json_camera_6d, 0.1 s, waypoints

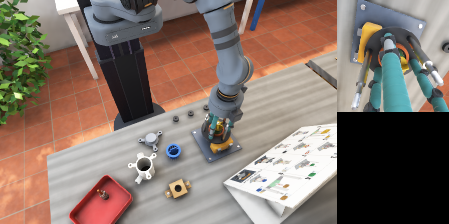R 185 61 770, 4 58 81, -99 -8 10, 69. Base. Camera 1581, -4 -58 -81
{"arm": {"position": [0.185, 0.061, 0.770], "rotation": [-0.121, 0.809, -0.575, -0.992, -0.077, 0.101], "gripper": 0.069}, "base": [0.000, 0.000, 0.000]}

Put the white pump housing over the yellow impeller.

{"arm": {"position": [0.183, 0.048, 0.750], "rotation": [-0.120, 0.802, -0.585, -0.992, -0.077, 0.097], "gripper": 0.069}, "base": [0.000, 0.001, 0.000]}
